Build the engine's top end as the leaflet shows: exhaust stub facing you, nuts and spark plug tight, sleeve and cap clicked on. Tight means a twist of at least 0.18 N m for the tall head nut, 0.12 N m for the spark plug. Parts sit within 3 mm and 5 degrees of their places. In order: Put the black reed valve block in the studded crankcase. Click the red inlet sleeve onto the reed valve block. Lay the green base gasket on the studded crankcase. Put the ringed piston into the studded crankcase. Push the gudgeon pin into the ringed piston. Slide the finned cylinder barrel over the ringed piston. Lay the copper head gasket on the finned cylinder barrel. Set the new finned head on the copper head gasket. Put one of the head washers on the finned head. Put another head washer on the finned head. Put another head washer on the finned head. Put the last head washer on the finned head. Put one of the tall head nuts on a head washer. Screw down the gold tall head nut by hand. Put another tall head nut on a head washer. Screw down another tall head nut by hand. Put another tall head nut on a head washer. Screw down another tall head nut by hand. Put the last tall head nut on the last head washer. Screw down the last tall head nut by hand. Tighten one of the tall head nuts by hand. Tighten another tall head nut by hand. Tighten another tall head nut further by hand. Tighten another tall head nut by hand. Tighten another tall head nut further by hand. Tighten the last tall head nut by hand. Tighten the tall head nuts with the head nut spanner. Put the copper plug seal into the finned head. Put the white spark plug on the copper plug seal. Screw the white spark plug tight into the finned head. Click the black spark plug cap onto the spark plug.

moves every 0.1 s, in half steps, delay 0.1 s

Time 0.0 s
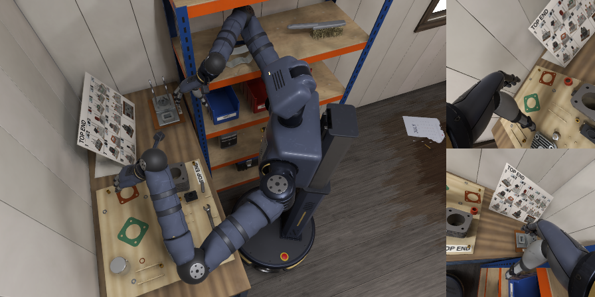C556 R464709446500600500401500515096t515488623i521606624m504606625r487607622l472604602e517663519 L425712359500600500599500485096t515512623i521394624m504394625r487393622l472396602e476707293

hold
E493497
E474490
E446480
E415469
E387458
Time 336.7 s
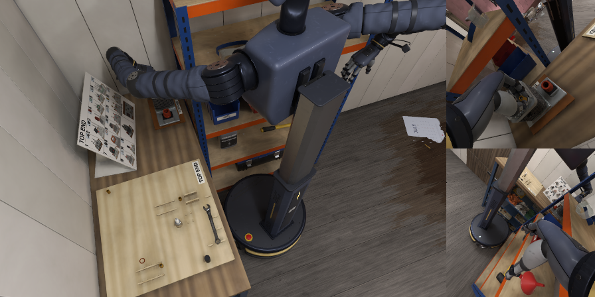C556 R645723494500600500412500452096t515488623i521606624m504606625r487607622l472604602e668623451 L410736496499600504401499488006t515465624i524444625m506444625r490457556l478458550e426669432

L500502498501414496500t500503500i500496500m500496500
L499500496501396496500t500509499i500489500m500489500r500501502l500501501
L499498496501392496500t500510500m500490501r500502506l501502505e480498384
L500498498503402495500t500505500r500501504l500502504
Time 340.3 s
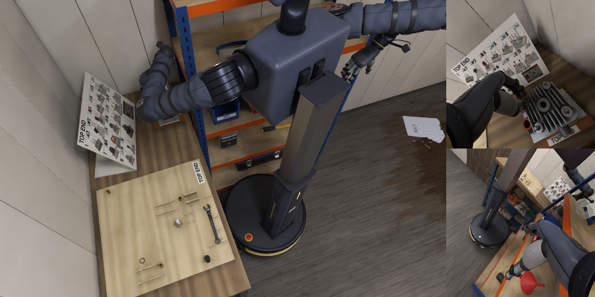C556 R645723494500600500412500452096t515488623i521606624m504606625r487607622l472604602e668624451 L411736496499600506597499525009t515465624i524441626m507442625r490460566l479461559e431687419

Lt501490496i499507497m499507497r500500497l500500497
Lt501490496l501500497
L500500500498510500500t501489497i499507498m500506498r500500497
L500498500498550502500r500500497l501499498e478480458
L500498500499590504500t501490497l500500498
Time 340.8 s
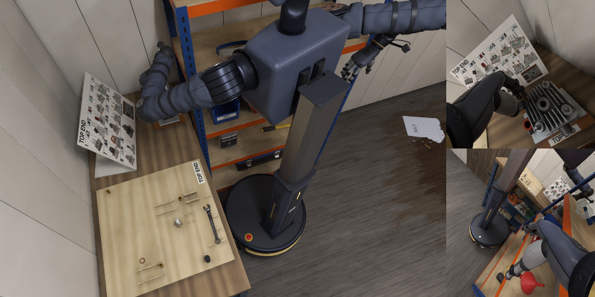C556 R645723494500600500412500452096t515488623i521606624m504606625r487607622l472604602e668624451 L410736496499600505598500518005t515464624i524443625m506444625r490460562l479460556e431687418

L500500500501606506500t501489496r500500497l500500498
L500500500501610506500l500500498
L500500502499610506500t500487495i498507497m499506497r500499497l500499498e473446426
L500500502499606506500t500486495i498508497m499507497l500499498
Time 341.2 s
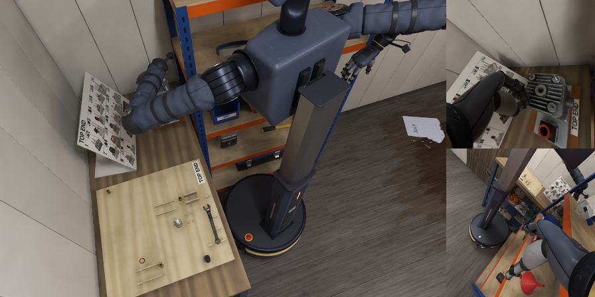C556 R645723493500600500412500452096t515488623i521606624m504606625r487607622l472604602e668624451 L410736496499600505587503451004t516463624i524443625m507445625r490460559l479460554e425679401

L502500502499590504500t500485495l500499498e480446468
L502500502500574502500m500507497r499499499
L500500502500566502500l500499499
L502500502501562504500
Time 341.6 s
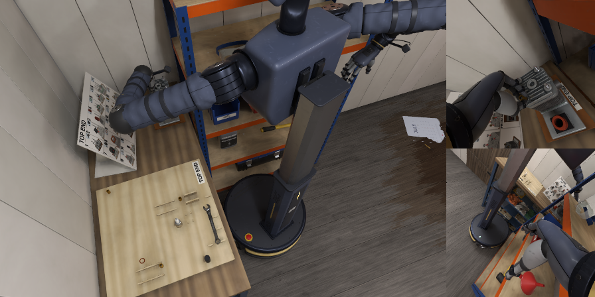C556 R645723494500600500412500452096t515488623i521606624m504606625r487607622l472604602e668623451 L410736496499600505530505405003t515463624i524444625m506445625r490459557l478459551e420668393

L502500502501560504500m500507496r500499499
L500500502501558504500
L500500502499558504500
L502498502499566504500
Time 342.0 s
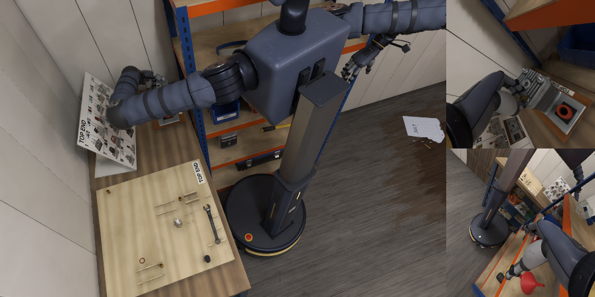C556 R645723494500600500412500452096t515488623i521606624m504606625r487607622l472604602e668623451 L410736496498600506486505401003t516463624i524444625m506445625r490458556l478458551e419664395

L502500502498574502500e511536541
L502500502498580502500
L502500502499592504500
L504500501499604506500
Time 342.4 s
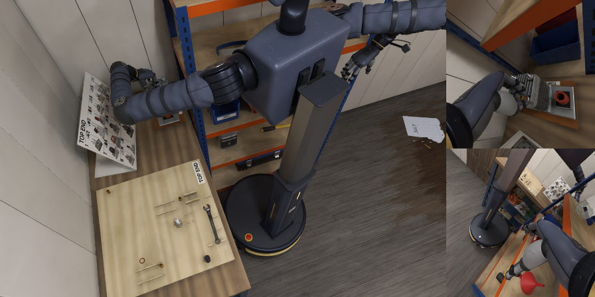C556 R645723494500600500412500452096t515488623i521606624m504606625r487607622l472604602e668623451 L410736496498600506442504418003t516463624i524444625m506445625r490458556l478458551e421670404

L504500501499610506500
L504498501497600507500
L504498499497560505500
L504498499498522502500
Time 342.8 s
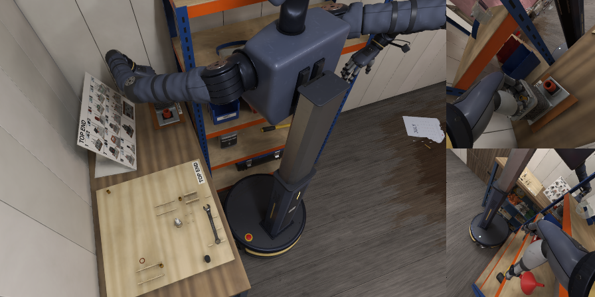C556 R645723494500600500412500452096t515488623i521606624m504606625r487607622l472604602e668623451 L410736496499600507401500486003t516464624i524445625m506446624r490458556l478458551e425670427

Lt499484494m500505498r500499500
hold
L502498500500500500500
hold
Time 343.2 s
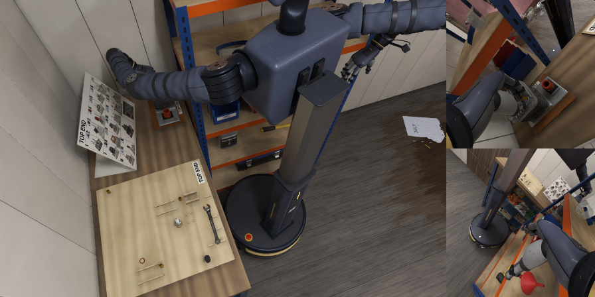C556 R645723494500600500412500452096t515488623i521606624m504606625r487607622l472604602e668623451 L410736496499600508400500491003t515464624i524445625m506446625r490457556l478458551e426670431

hold
hold
L502500500498498500500t499487495i498505498m500504498
L504500499496496501500t500495498i499502499m500502499
Lt500501500i500499500m500499500
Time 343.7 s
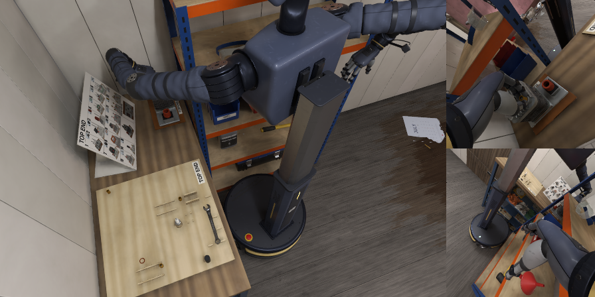C556 R645723494500600500412500452096t515488623i521606624m504606625r487607622l472604602e668623451 L410736496500600508400501490004t515464624i524445625m506446625r490457556l478458551e426670431

L502500500498490502500t500501500i500498500m500498500
L502500500500454498500t500502500i500497500m500496500
L500502498501414494500t500502500i500496500m500495500
L499502494500394492500t500509499i500489500m500488500r500500503l500500502e477510380
